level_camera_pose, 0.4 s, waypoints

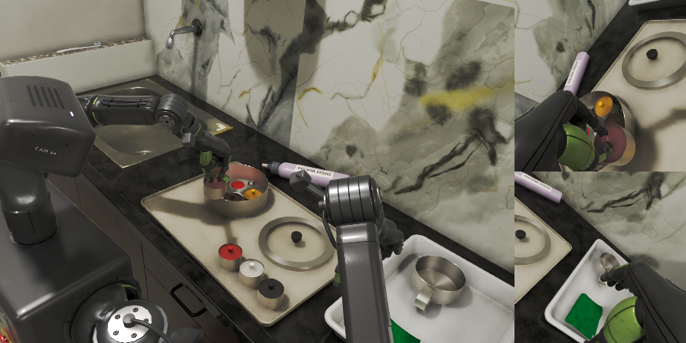R 206 529 530, 0 100 0, 68 0 73, 96, tips 15 -12 123, 21 106 124, 4 106 125, -13 107 122, -28 104 102. L -72 639 929, 0 100 -1, -94 0 -33, 2, tips 15 -34 124, 16 -56 126, 7 -45 64, -10 -43 57, -22 -41 52. Base. Camera 768, 3 55 83, 100 -6 0
R552632383500600500568500573096t500500500i500500500m500500500r500500500l500500500 L482660482500600499406500467002t500500500i500500500m500500500r500500500l500500500 B500500500

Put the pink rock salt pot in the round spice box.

L481660495499600500408499460000t501492498i501508497l501501501
